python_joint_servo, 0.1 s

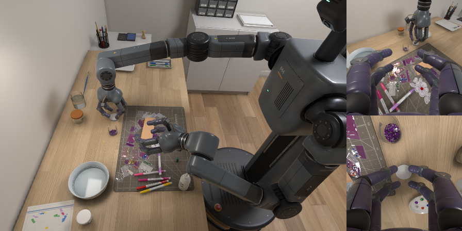R joints 83 13 -92 26 -90 82 -158, 818 -153 38, 0 -1 -100, 99 -16 0, 24, tips 22 -24 173, 22 19 171, -22 19 172, -22 -19 171. L joints 1 13 1 124 -138 67 -115, 641 81 176, 72 -51 -47, -58 -81 0, 59, tips 22 39 176, 22 -39 176, -22 -38 176, -22 38 176. Torso joints 550. Camera 624 567 834, -11 -66 -74, -99 6 10
right.servo_j([1.442, 0.227, -1.611, 0.456, -1.572, 1.425, -2.750])
right.gripper.move(0.024)
right.move_thumb(0.022, -0.024, 0.173)
right.move_index(0.022, 0.019, 0.171)
right.move_middle(-0.022, 0.019, 0.172)
right.move_ring(-0.022, -0.019, 0.171)
left.servo_j([0.017, 0.234, 0.016, 2.157, -2.403, 1.172, -2.003])
left.gripper.move(0.059)
left.move_thumb(0.022, 0.039, 0.176)
left.move_index(0.022, -0.039, 0.176)
left.move_middle(-0.022, -0.038, 0.176)
left.move_ring(-0.022, 0.038, 0.176)
torso.move(0.550)

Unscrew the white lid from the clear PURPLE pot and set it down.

right.servo_j([1.488, 0.338, -1.605, 0.653, -1.577, 1.427, -2.631])
right.gripper.move(0.041)
right.move_thumb(0.023, -0.034, 0.175)
right.move_index(0.022, 0.034, 0.175)
right.move_middle(-0.022, 0.033, 0.176)
right.move_ring(-0.022, -0.034, 0.175)
left.servo_j([0.017, 0.234, 0.015, 2.157, -2.404, 1.172, -2.003])
left.gripper.move(0.058)
left.move_thumb(0.023, 0.039, 0.176)
left.move_middle(-0.022, -0.039, 0.176)
